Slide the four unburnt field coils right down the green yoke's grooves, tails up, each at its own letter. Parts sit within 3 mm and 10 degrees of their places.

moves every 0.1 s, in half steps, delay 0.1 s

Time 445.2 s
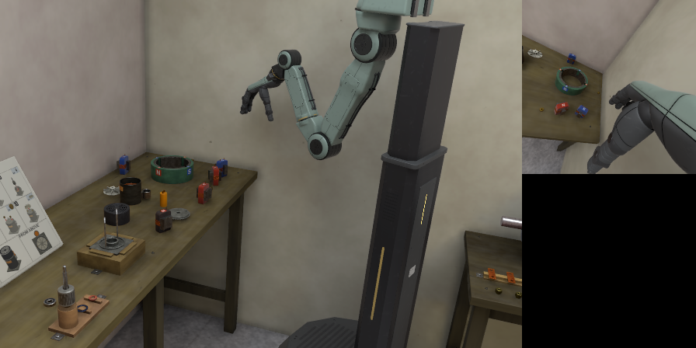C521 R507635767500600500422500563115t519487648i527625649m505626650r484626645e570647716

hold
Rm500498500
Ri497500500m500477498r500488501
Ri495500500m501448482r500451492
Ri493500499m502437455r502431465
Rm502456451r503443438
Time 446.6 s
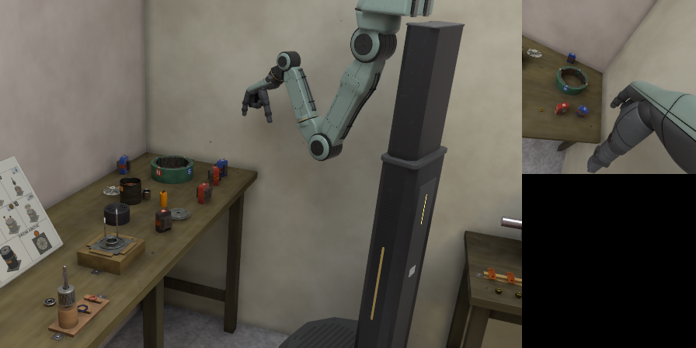C521 R507638766500600499424500565075t520490648i520616650m508553590r487548580e571648714

R479576462494522508500t500510500i500491500
R475584457494526508500t500510500i500495500
R472586451494530510500t500505500i500495500
R469584448495532512500t500504500i500496500
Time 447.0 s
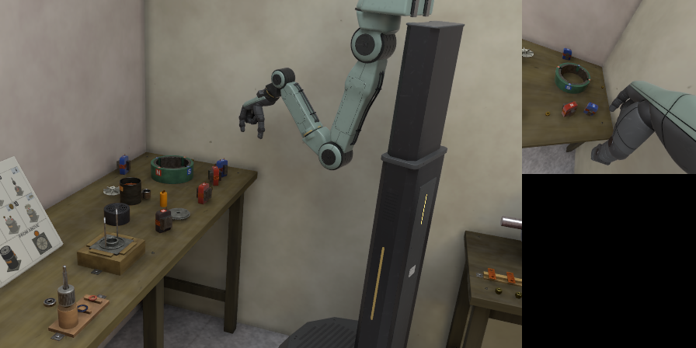C521 R502654758495600495435501576056t520504649i520605650m508553590r487548580e581652702

R469574446495534512500t500504500
R469564446495534512500t499500500i500499500
R468548444495534514500t500507500i500492500m500500499r500500499
R468532444495534514500t500501500i499500500m500499500r499500500
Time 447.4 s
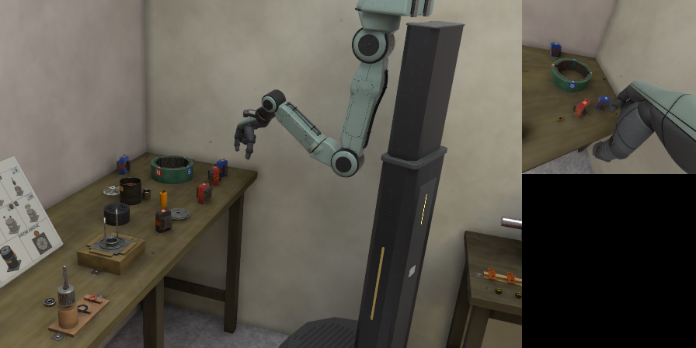C521 R495670746486599493457500590050t520508649i520602650m508553590r487548580e590654693

R468518444495534514500t500504500i500498500m500499500r500500499
R468508444495534514500t500499500i500504500m500500501r500500501
R468504442497532513500
R466504442497532513500
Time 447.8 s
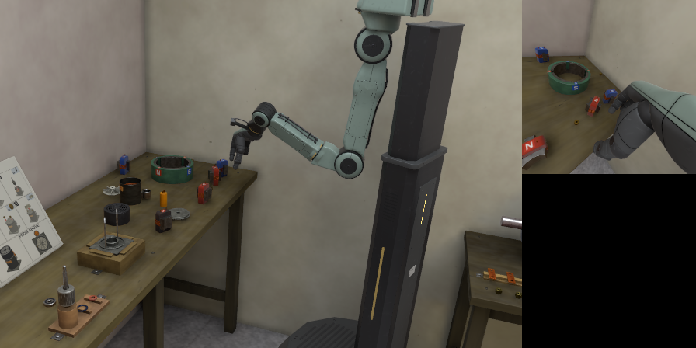C521 R487675734474596496482500598045t519512649i520599650m508552590r487548579e590654691

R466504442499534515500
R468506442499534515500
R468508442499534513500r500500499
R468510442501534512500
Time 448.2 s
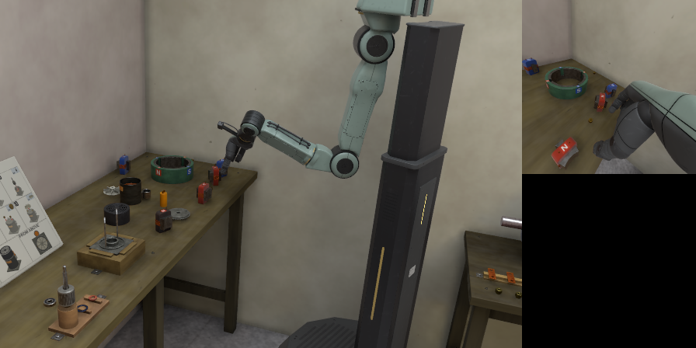C521 R479676721463593504508499600047t520511649i520602650m508552590r487548580e583653690

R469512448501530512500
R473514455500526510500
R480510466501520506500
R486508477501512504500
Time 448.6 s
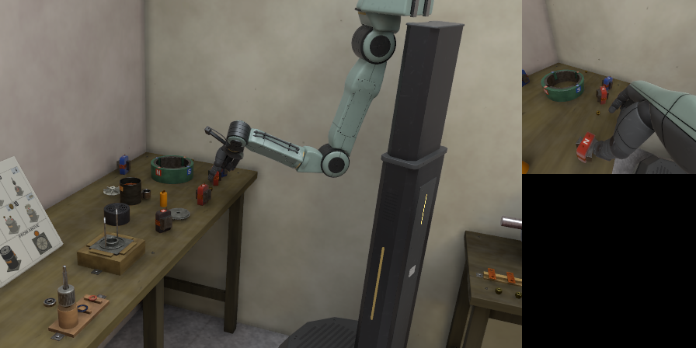C521 R472678710457589514531500595048t520511649i520602650m508552590r487548579e573651686

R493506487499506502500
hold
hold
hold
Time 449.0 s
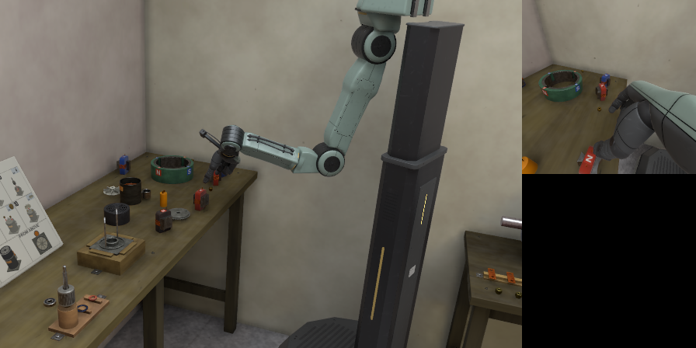C521 R470679707456588518537500593048t520511649i520602650m508552590r487548579e570650684

R500494500
R500480500e500482500
R500468500e502464500
R500466500e502460500
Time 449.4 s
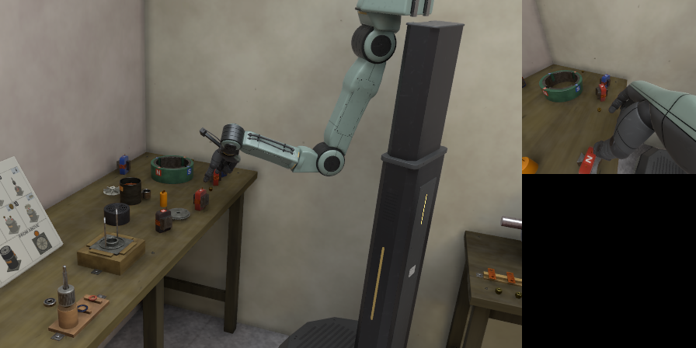C521 R470677707456588517537500593048t520511649i520602650m508552590r487548579e569649684

R502476500e502472500
R500488500
hold
hold
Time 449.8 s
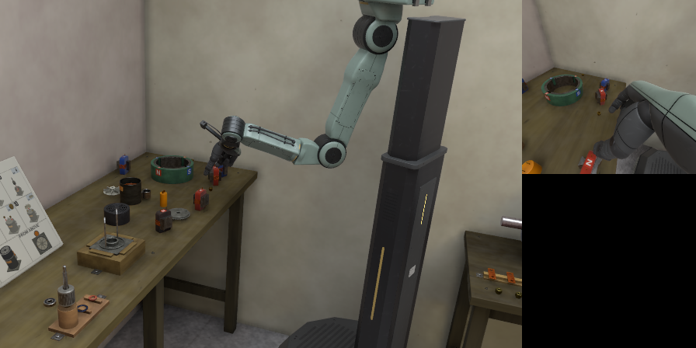C521 R471672707456588517537500593048t520511649i520602650m508552590r487548579e570642684

hold
hold
R500510492500500502500
R500522482
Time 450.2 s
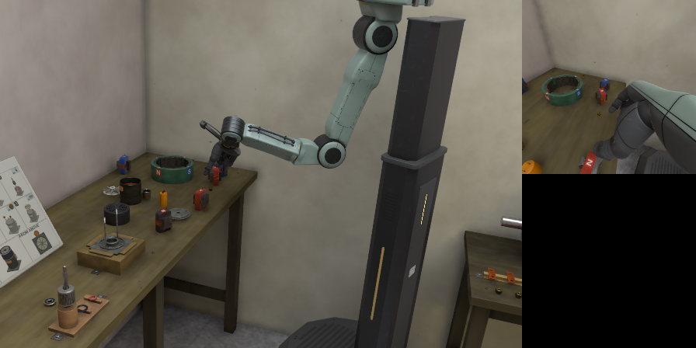C521 R470672707456588517537500593048t520511649i520602650m508552590r487548579e570643684

R501530469503500503500
R501528459503502505500
R499520451501502506500
R499510451501500506500
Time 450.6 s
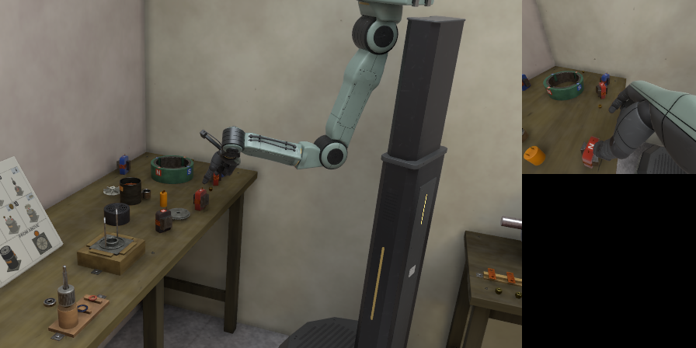C521 R470678699453586520538500593048t520511649i520602650m508552590r487548579e571643682

R499506461501500504500
R500508475500500502500
R500504490
R500502498
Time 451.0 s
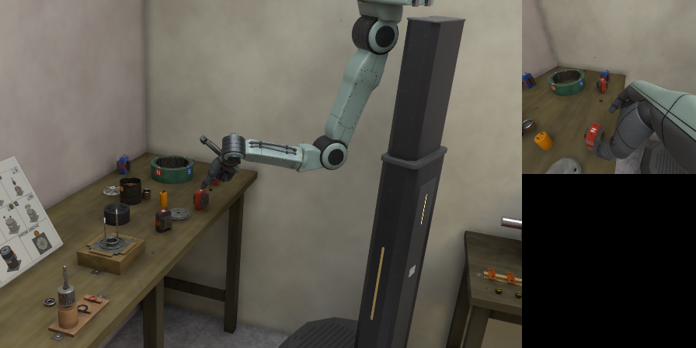C521 R470680692451585521538500592048t520511649i520602650m508552590r487548579e570642680

R500500500
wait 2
R493512504
R486526510t500502500i500499500
R482534510t500505500i500495500
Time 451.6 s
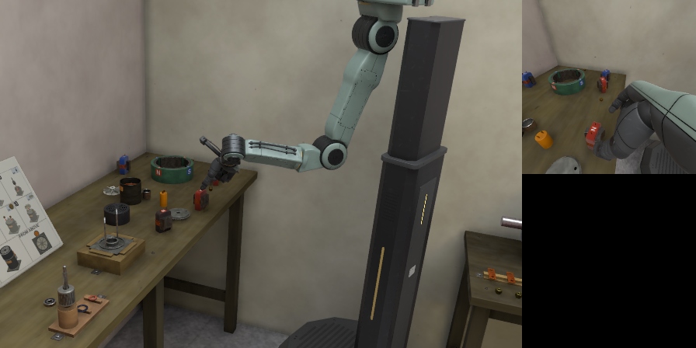C521 R469681692451585520538500593048t520511649i520602650m508552590r487548579e569642680

R480536511
R482532510t500504500i500495500
R486526510t500504500i500495500
R487520507t500504500i500495500
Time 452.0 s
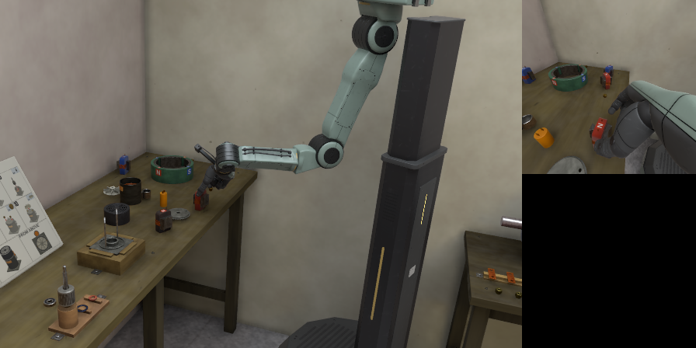C521 R465689694451585520538500592040t520515649i520596650m508552590r487548579e566641680

R491516504t500504500i500495500
R495508503t500504500i500495500
R498502500t500504500i500495500
Rt500499500i500495500
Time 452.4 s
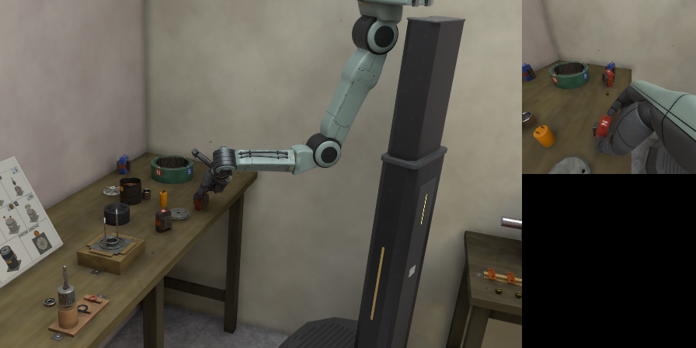C521 R463692695451585520538500593033t519520649i520590650m508552590r487548579e564641680

Ri500495500
Ri500495500
Ri500494500
Rt500507499i500493499m500500499
Rt502522497i503481495m500500497r500501497
